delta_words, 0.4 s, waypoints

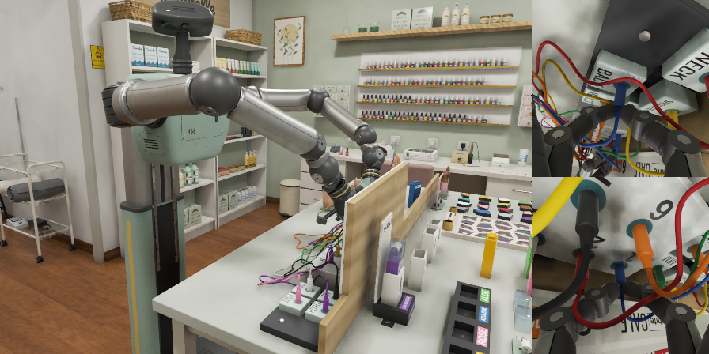R 288 380 960, 58 80 15, -19 -5 98, 1, tips 0 -9 143, 23 97 133, 0 10 145, -23 97 134. L 332 405 1126, -19 80 -57, 97 8 -21, 2, tips 0 9 143, 23 -91 138, 0 -11 146, -23 -90 140. Base. Camera 1323, 0 23 97, 100 -1 0

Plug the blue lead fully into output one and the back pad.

R left 19 up 34 near 17 tipaway 0 open 22t500485502i500505496m500508501r500505495 L right 7 up 13 away 16 tipaway 1 open 22t500515502i500489491m500493501r500487490 B500500500
